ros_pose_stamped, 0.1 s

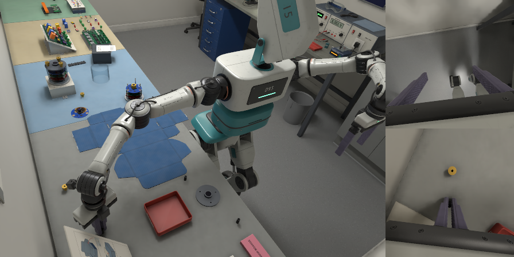R 274 -773 20, 0 0 -100, -40 91 0, 9. L 490 155 235, 0 0 -100, 0 -100 0, 128. Base. Camera 777 -824 948, -59 44 -68, 50 86 11
right_pose: {position: {x: 0.2744, y: -0.7727, z: 0.0202}, orientation: {x: -0.207, y: 0.978, z: -0.002, w: 0.000}}
right_gripper: {position: 0.0093}
left_pose: {position: {x: 0.4905, y: 0.1553, z: 0.2346}, orientation: {x: 1.000, y: 0.001, z: 0.000, w: 0.000}}
left_gripper: {position: 0.1280}
base: {forward: 0.0000, left: 0.0000, turn_left: 0.000}

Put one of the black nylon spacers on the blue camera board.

right_pose: {position: {x: 0.2744, y: -0.7727, z: 0.0252}, orientation: {x: -0.207, y: 0.978, z: -0.003, w: 0.001}}
right_gripper: {position: 0.0000}
left_pose: {position: {x: 0.4906, y: 0.1553, z: 0.2346}, orientation: {x: 1.000, y: 0.001, z: 0.000, w: 0.000}}
